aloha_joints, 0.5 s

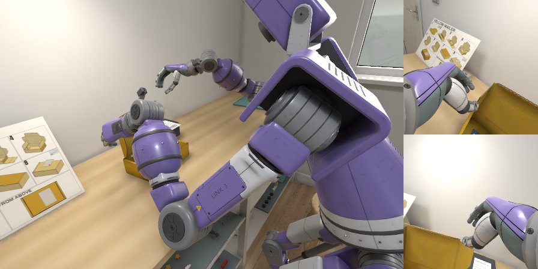R joints 81 41 -32 112 38 -65 55, 630 -131 294, 44 43 -79, 89 -8 45, 34, tips 15 22 124, 21 72 125, 4 72 125, -12 72 122. L joints 62 22 -21 115 11 -85 91, 622 136 197, 51 -55 -66, -71 -71 4, 29, tips 15 -25 124, 21 -69 126, 4 -69 125, -12 -70 122. Torso joints 402. Base. Camera 55 566 516, 44 -77 -45, -88 -48 -4
[1.083, 0.386, -0.360, 2.005, 0.199, -1.480, 1.582, 0.31, 0.015, -0.025, 0.124, 0.021, -0.069, 0.126, 0.004, -0.069, 0.125, -0.012, -0.070, 0.122, 1.411, 0.712, -0.565, 1.952, 0.664, -1.137, 0.953, 0.36, 0.015, 0.022, 0.124, 0.021, 0.072, 0.125, 0.004, 0.072, 0.125, -0.012, 0.072, 0.122, 0.402, 0.000, 0.000, 0.000]

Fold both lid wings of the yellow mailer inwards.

[1.084, 0.386, -0.360, 2.003, 0.200, -1.481, 1.581, 0.30, 0.015, -0.025, 0.124, 0.021, -0.069, 0.126, 0.004, -0.069, 0.125, -0.012, -0.070, 0.122, 1.401, 0.702, -0.456, 1.412, 1.350, -0.985, 0.468, 0.35, 0.015, 0.023, 0.124, 0.021, 0.072, 0.125, 0.004, 0.072, 0.125, -0.012, 0.072, 0.122, 0.401, 0.000, 0.000, 0.000]
